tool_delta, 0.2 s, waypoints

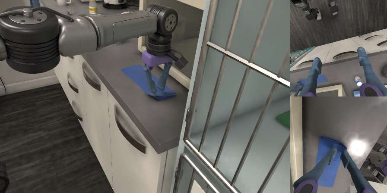R 54 383 608, 3 100 2, -86 4 -50, 13. L -368 246 826, 0 100 0, -50 0 87, 100. Camera 1322, 3 57 82, 100 -5 0

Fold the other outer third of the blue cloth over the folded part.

R506499517502501501500 L500500500
